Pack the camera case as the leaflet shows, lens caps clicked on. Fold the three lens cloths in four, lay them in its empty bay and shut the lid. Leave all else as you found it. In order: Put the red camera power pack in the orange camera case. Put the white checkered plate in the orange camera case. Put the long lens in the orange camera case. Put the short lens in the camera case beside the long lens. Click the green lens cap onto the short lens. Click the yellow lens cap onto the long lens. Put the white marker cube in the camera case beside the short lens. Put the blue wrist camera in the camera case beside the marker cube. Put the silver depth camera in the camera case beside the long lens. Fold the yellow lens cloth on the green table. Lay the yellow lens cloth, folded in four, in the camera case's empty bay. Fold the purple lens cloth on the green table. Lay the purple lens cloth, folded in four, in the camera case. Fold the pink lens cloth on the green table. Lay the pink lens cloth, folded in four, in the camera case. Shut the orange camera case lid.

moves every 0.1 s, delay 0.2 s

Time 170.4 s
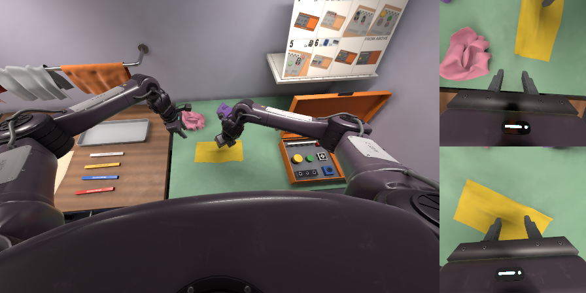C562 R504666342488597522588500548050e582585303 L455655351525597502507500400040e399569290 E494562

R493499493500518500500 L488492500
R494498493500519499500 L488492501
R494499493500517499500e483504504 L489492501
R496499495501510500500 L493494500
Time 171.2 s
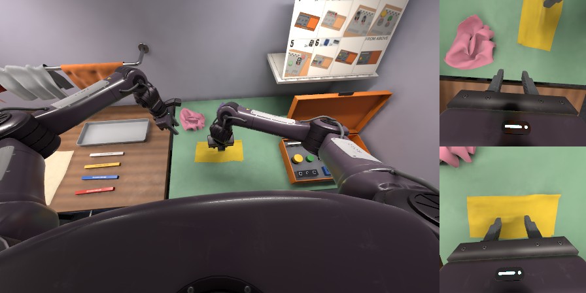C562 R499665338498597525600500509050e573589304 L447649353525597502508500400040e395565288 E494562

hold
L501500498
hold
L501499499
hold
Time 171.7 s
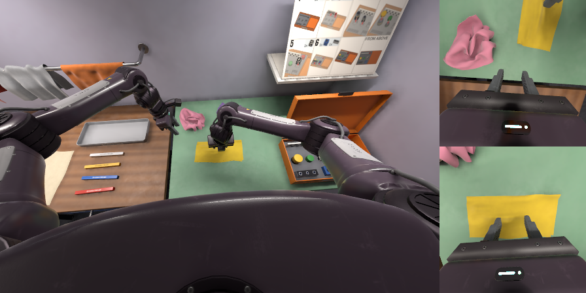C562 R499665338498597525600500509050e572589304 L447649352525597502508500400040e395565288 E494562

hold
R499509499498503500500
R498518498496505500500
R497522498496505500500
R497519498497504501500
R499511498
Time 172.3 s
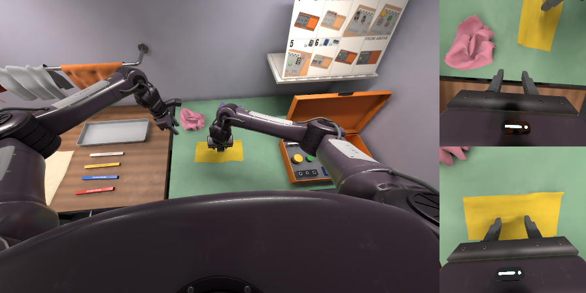C562 R499670338499598522600500506050e570591303 L447649353525597502508500400040e395565288 E494562

R501503499500501500500
hold
hold
hold
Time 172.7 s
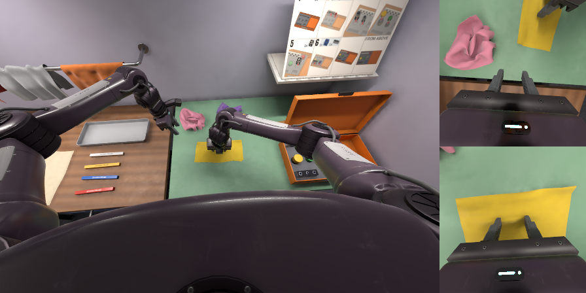C562 R498675338500598519600500502050e568593302 L447649353525597502508500400040e395565288 E494562

R500500499
R500502499
R501503499
R501503499
R501503499
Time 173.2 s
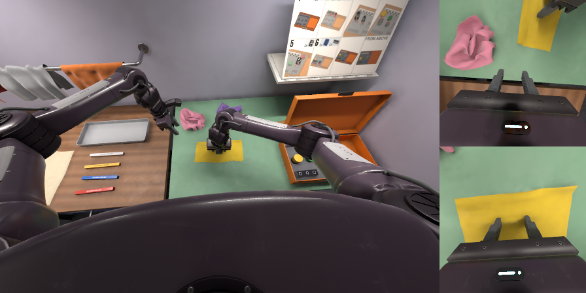C562 R498676338500598520600500501050e568593302 L447649353525597502508500400040e395566288 E494562

R501502499
R501503499
R501503499500500500492
hold
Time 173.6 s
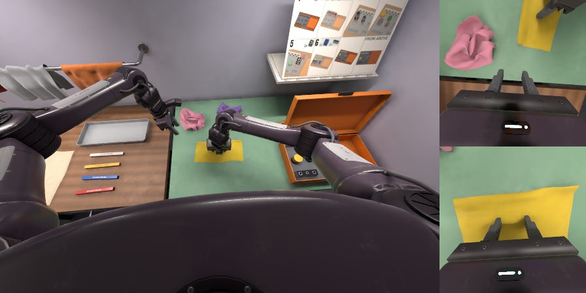C562 R498677338500598520600500502050e568593302 L447649353525597502508500400040e395566288 E494562

hold
hold
R501502499
hold
R501502498500500500494
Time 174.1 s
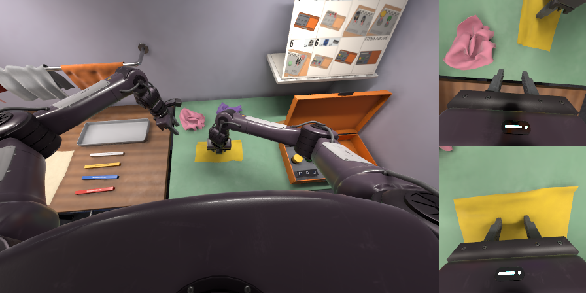C562 R498677339500598520600500502042e568593302 L447649353525597502508500400040e395566289 E494562

hold
hold
hold
R502503498500500500494
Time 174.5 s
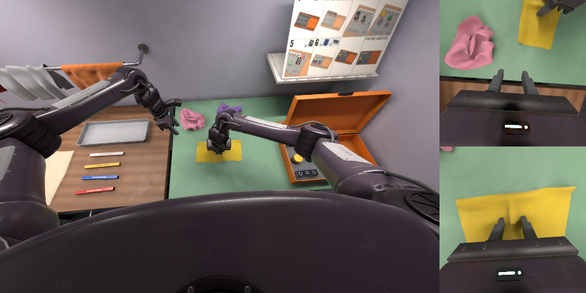C562 R497677338500598520600500502036e568593302 L447649353525597502508500400040e395566288 E494562

hold
R502503498500500500494
hold
R502503499499500500493
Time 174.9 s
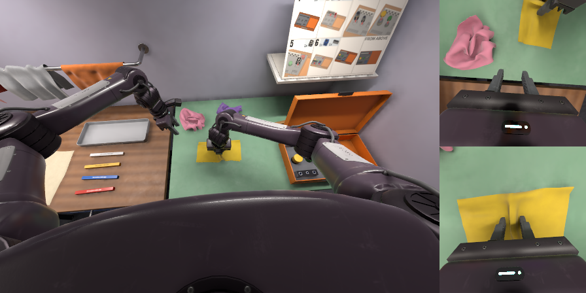C562 R498677338500598520600500502025e568593302 L447649353525597502508500400040e395566288 E494562

hold
R501502498500500500494
hold
R501502499500500500495
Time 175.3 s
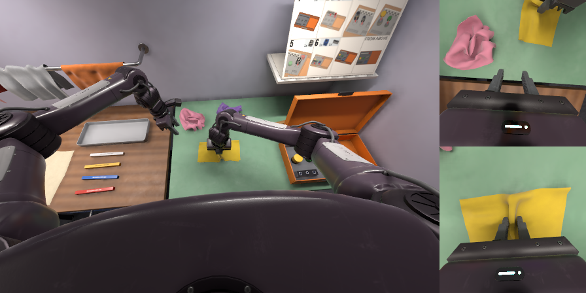C562 R498677338500598519600500502013e568593302 L447649353525597502508500400040e395566289 E494562

R501503498
R501503498500500500495
R501502498500500500495
R501502499500500500495
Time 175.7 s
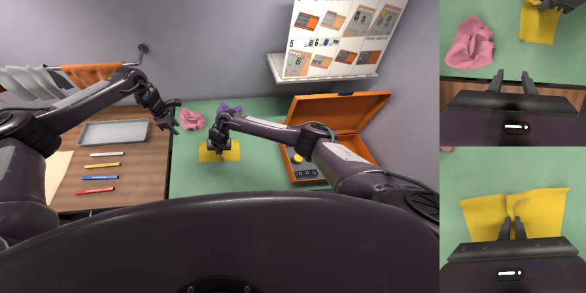C562 R498677338500598520600500502009e568593302 L447649353525597502508500400040e395566289 E494562

R501502499500500500495
R501502498500500500495
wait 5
R501492499
R501485499
R501481499
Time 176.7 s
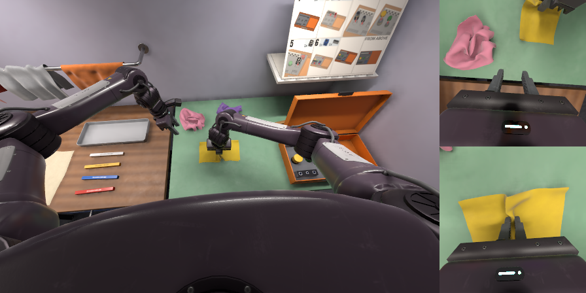C562 R498677338500598520600500502009e568593302 L447649353525597502508500400040e395566288 E494562

R501480498
R501479499
R500479499e499488509
R500480499e499482512
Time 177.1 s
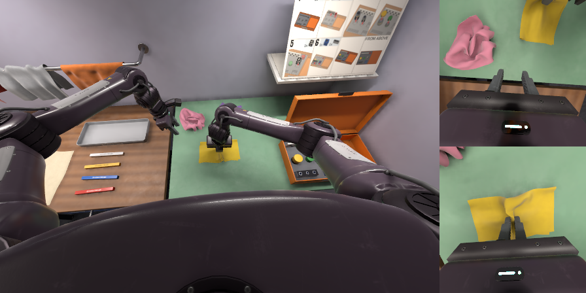C562 R498668338500598520600500502009e569592303 L447649353525597502508500400040e395565288 E494562

R501480500e500481512
R504480498e504481510
R509481497e507481508
R510481497e509481507
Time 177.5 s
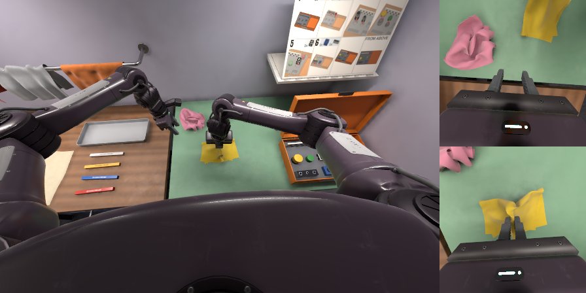C562 R498659338500598520600500502009e570583308 L447649353525597502508500400040e395565288 E494562

R510481497e508480507
R510481497e508478507
R509481497e509478506
R509481497e508478505
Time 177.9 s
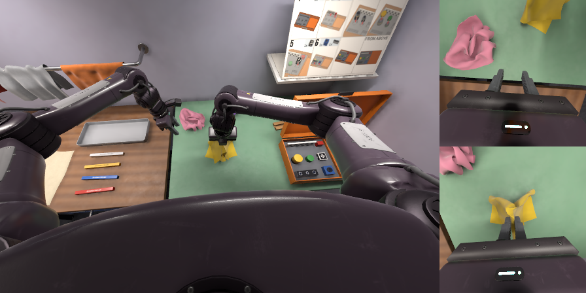C562 R502652337500598520600500502009e573577310 L447649353525597502508500400040e395566288 E494562

R509483497e507480504
R506489498e504489502
Re501496501
hold
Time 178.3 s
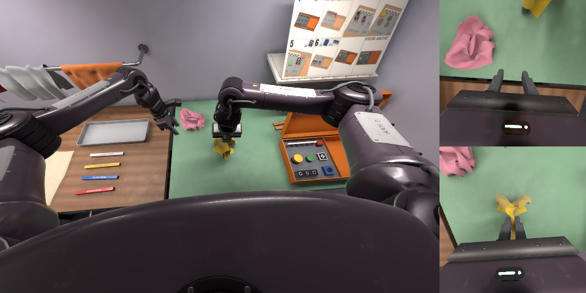C562 R506644336500598520600500502009e577567312 L447649353525597502508500400040e395565288 E494562

hold
hold
hold
hold
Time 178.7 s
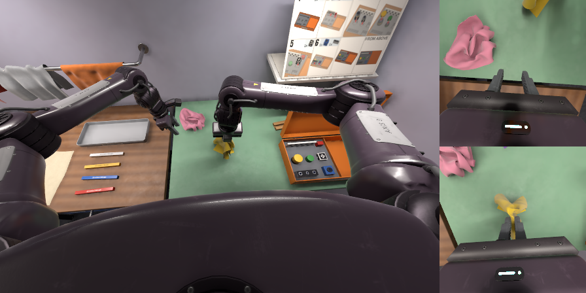C562 R506644336500598520600500502009e577566313 L447649353525597502508500400040e395566288 E494562

hold
hold
hold
hold
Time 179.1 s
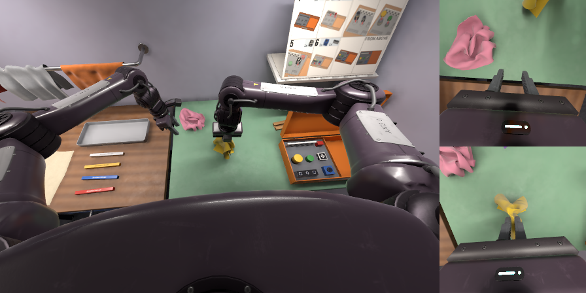C562 R506644336500598520600500502009e577566313 L447649353525597502508500400040e395566288 E494562

R500503507e497496502
R499508516e494496503
R498509519
R498509519
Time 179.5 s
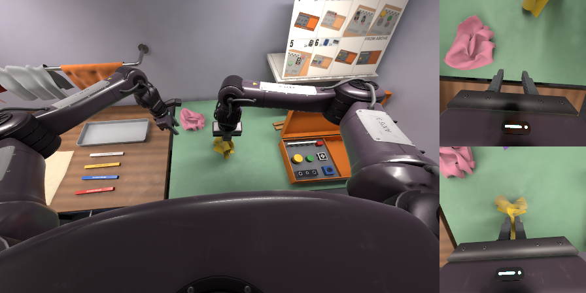C562 R505645339500598520600500502009e577565313 L447649353525597502508500400040e395566288 E494562

R498509519
R498509518
R499509518
R498510518
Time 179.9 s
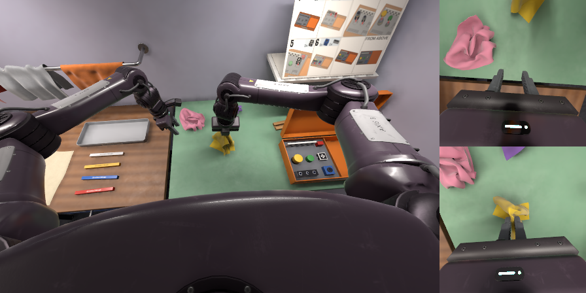C562 R504649348500598519600500502009e573566314 L447649353525597502508500400040e395565288 E494562

R498512518
R499514518
R499515517
R499515517
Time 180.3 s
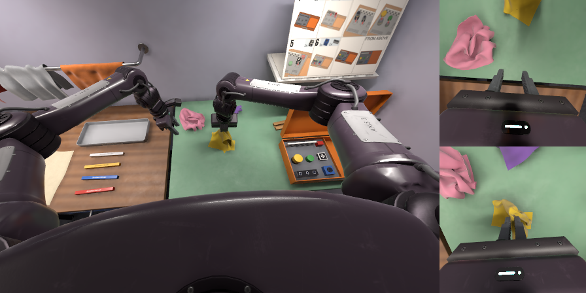C562 R503655356500598519600500502009e569567314 L447649353525597502508500400040e395565288 E494562

R499516517
R499516517
R500515518
R499515518
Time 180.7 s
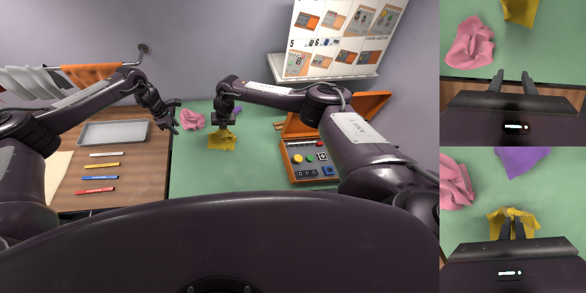C562 R503662364500598519600500502009e564570314 L447649352525597502508500400040e395565288 E494562

R499515517
R499515517
R499515517
R499515516
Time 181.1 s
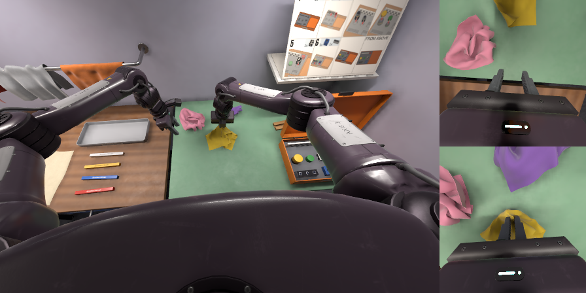C562 R502669372500598519600500502009e556573314 L447649352525597502508500400040e395565288 E494562

R500508509
hold
hold
R502499498
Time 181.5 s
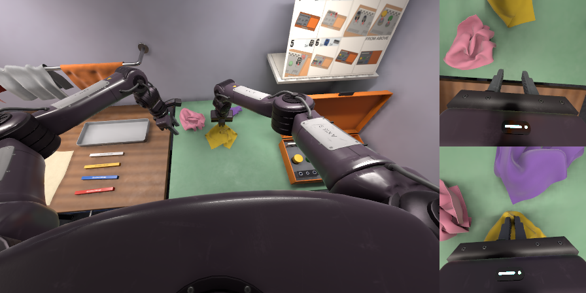C562 R501674378500598519600500502009e546575313 L447649352525597502508500400040e395565288 E494562

hold
hold
R501498498500500501521
R501497498
R502497498500500500500
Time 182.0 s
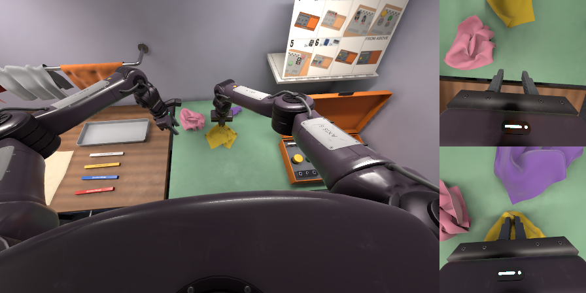C562 R501674378500598520600500502009e546575313 L447649352525597502508500400040e395565288 E494562

R501498498
hold
hold
hold
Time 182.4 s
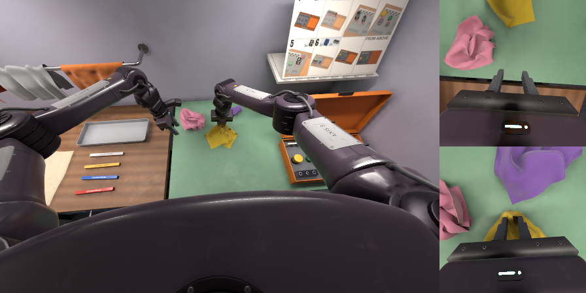C562 R501674378499598519600500502029e546575313 L447649352525597502508500400040e395565288 E494562

hold
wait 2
R503498497
hold
hold
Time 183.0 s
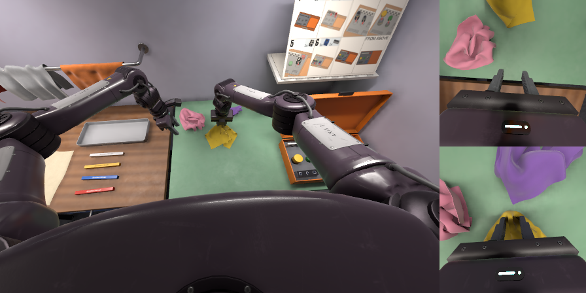C562 R501674378499598519600500502030e546575313 L447649352525597502508500400040e395565288 E494562

hold
R501490495 L505501495500500500490
R502480491e513489505 L509504492
R504475491 L511505491
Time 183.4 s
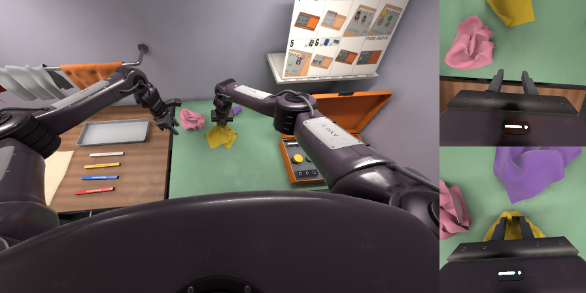C562 R502673378500598519600500502030e547575313 L447649352525597502508500400040e395565288 E494562

R504478490500499500500 L512504491
R505487488501493501500 L515506493501497498500
R506496486503486502500 L519507495501494497500
R508500484504483502500 L521507496501493497500
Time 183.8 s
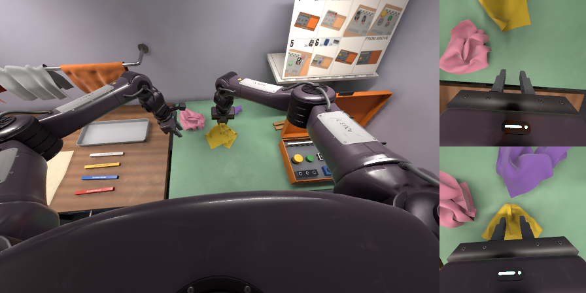C562 R502664374499598520600500504030e555570315 L452652349525597502508500400030e395567287 E494562

R507501483504482503500 L522507496501493496500
R507501484503482503500 L521507496501493496500
R507500484503482502500e524495495 L520508496501493496500
R507500485504482502500e522494495 L520508496501493496500
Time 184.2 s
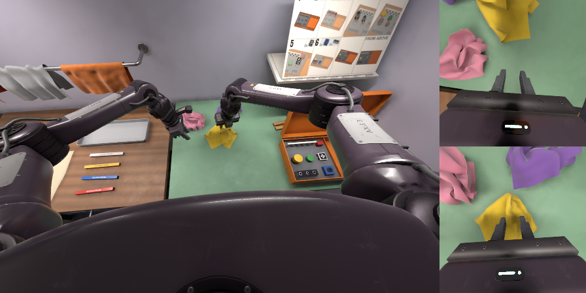C562 R505664368490597524596503529030e569569314 L460655348530595506519500402030e395571286 E494562

R507500484504482503500e522495494 L520507496501493496500
R507500483503482503500 L521507496502493496500
R506500483504483503500 L521507496502493497500
R506500484504483502500 L520507496501494497500
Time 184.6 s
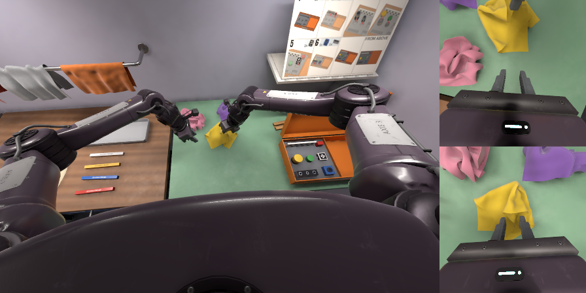C562 R508665361480595525584504555030e580567311 L469659347534593511529500404030e397576285 E494562

R507500484503482502500 L520507497501493496500
R507500484503482503500 L520508497501493496500
R507500483504483503500 L519508496501494496500
R507500483504483502500 L517510498501496498500
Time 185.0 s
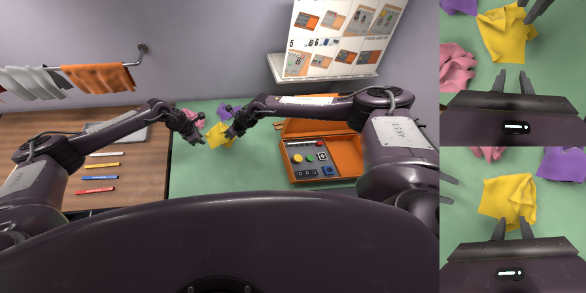C562 R511665355470592523566503575030e589565307 L478663345538591516539500408030e399581284 E494562

R505502484504483502500 L515512499
R498511487502490502500e499502500 L514513500
R491518491500497501500e489509505 L513513500
R492513495 L507508500
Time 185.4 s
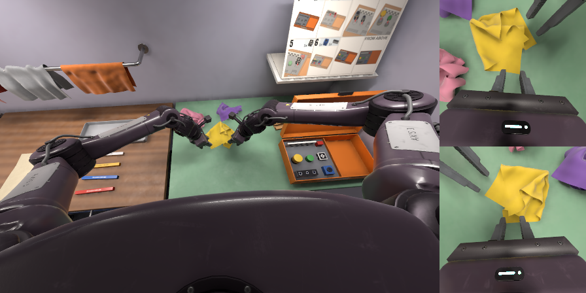C562 R513666348461590520545500589030e596565303 L485668345539590519544500410030e402585285 E494562

hold
hold
hold
hold
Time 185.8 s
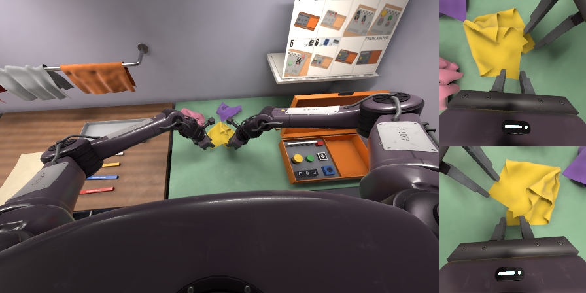C562 R510671346461590519545501590030e594567304 L488671345539590519544500410030e406587285 E494562

hold
R499500500
R498500501 L499499500
hold
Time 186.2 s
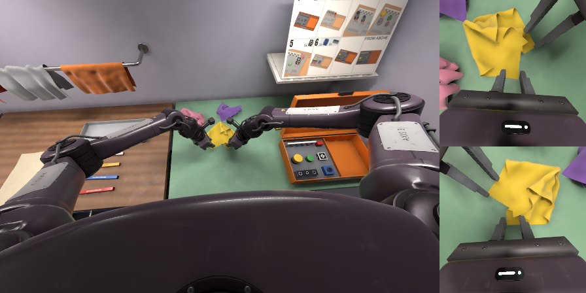C562 R510671346461590519545500589030e594567304 L488671345539590519544500410030e406587286 E494562

R499499499
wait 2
R501503498501501500496 L499504499500501500500
R502507498501502499500 L498508499500502500500
R503509498500502499500 L498509499500503500500
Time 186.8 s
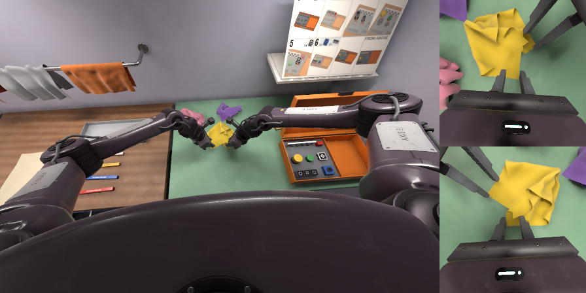C562 R510671347461590519545501589030e594567304 L488671346539590519543500410030e406587286 E494562

R502508498500502500500 L498508499
R502505498 L498505499501501500500
hold
hold
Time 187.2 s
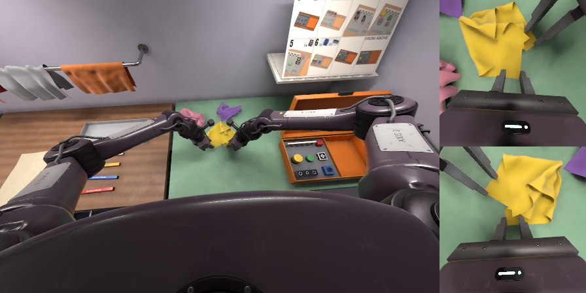C562 R511675346462590521547500588026e593569304 L487674346540590517540500409030e407588286 E494562

hold
L500500499
hold
hold
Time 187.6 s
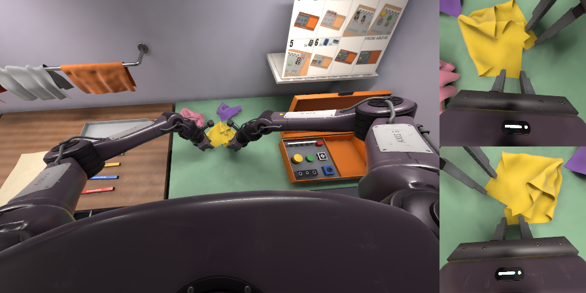C562 R511675346462590521548500588026e594569304 L487675346540590518540501408030e407588285 E494562

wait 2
R500501499 L500501499
R500502499 L500502499
R500503499 L500503499
R499503499 L500503499
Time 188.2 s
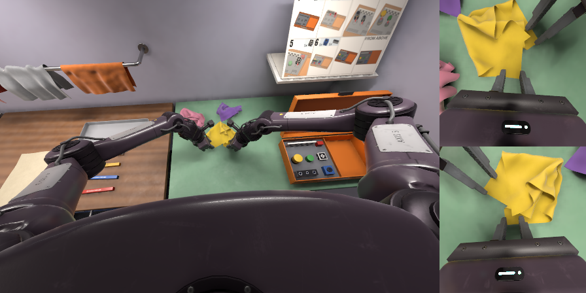C562 R511675346462590521548500588026e594569304 L487676346540590518540501408030e407588285 E494562

R499503498 L499503498
R500503498 L499503498
hold
R501503499500500499494 L499503499499500500492
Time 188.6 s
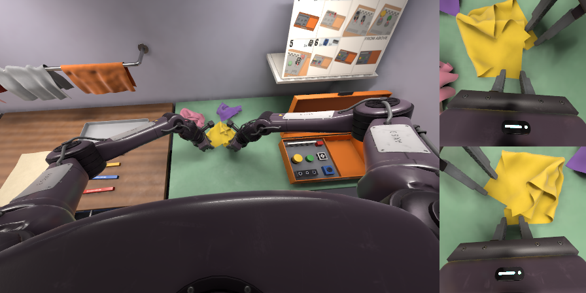C562 R511676347462590521548499588026e593570304 L487676346540590518540501408030e407589286 E494562

hold
hold
hold
R501502498
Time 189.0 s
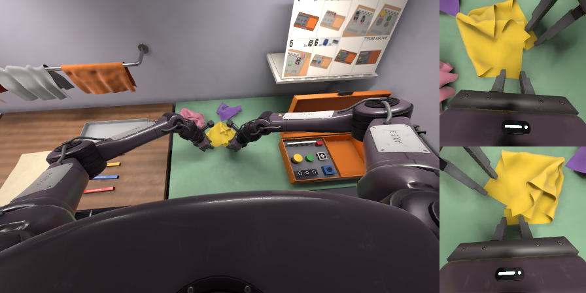C562 R511676347462590521547499588026e593570304 L487676346540590518540500408030e407589286 E494562

hold
hold
R501503499 L499502498
R501503499500500500495 L499502498500500501495
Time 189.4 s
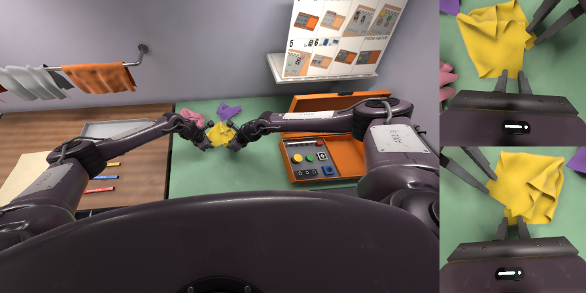C562 R511676347462590521547499588020e593570304 L487676346540590518540500408022e408589286 E494562

R501502499
L499503498
hold
R501502499500500499494 L499503498500500500492
hold
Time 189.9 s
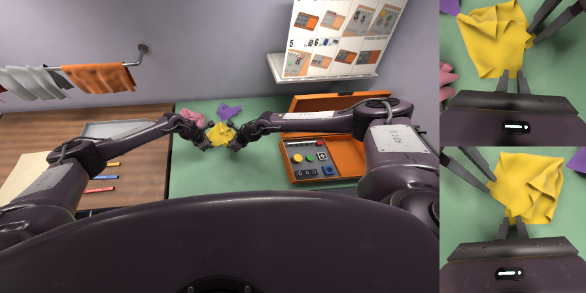C562 R511676347462590521547499588015e593570304 L488676346540590518540501408018e407589286 E494562

R501503499 L498503499
hold
R501503499499501500497 L498503499499500500497
R501503499499501500497 L499503499499500500497
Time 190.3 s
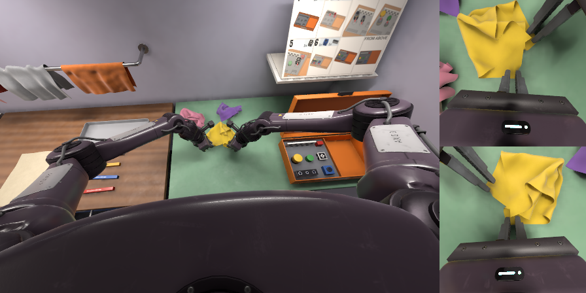C562 R511676347462590521547499588010e593570304 L488676346540590518540501408011e407589286 E494562

hold
L498503499500500501500
R501503499500500499495
hold
hold
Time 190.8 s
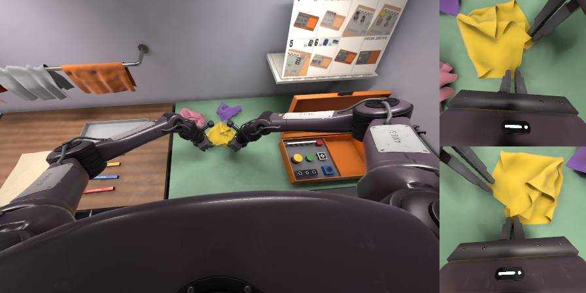C562 R511676347462590521548500588005e593570304 L488676346541590518540500408008e407589286 E494562

R501502499500500500500
L498504499
R501503499
hold
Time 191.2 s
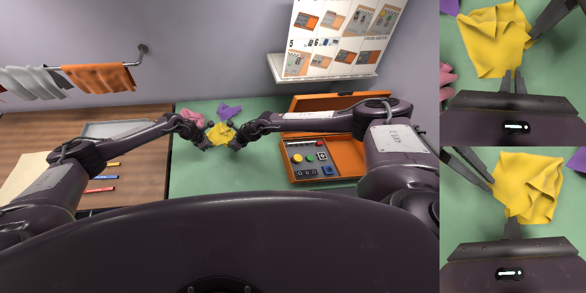C562 R511676347462590521548500588000e593570304 L488676346541590518540500408008e407589286 E494562

L498503499
hold
hold
L498504499
hold
hold
L498503499
hold
hold
L498504499
hold
hold
L498503499
hold
hold
L498504499
hold
hold
L498503499
hold
R501504499
L498504499
R501503499
hold
L498503499
hold
hold
L498504499
hold
L498503499
hold
hold
L498504499
hold
hold
L498503499
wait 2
L498504499
hold
